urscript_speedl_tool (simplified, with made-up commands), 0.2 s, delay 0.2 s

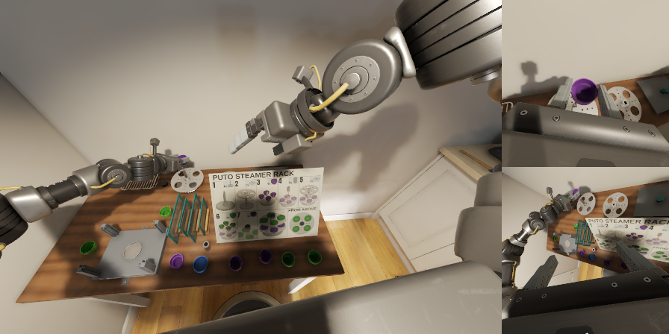R 16 235 273, -56 77 29, 80 42 42, 110. L -317 529 548, 26 53 81, 95 1 -31, 47. Base. Camera 1537, 0 73 68, 100 0 0

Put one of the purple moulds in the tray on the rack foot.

right: speedl(in_tool([0.000, 0.000, 0.000, 0.00, 0.00, 0.00]), a=5)
right: rq_move(0)
left: speedl(in_tool([-0.148, 0.009, 0.126, -0.13, -0.01, 0.07]), a=5)
left: rq_move(151)
set_base([0.000, 0.000, 0.00])
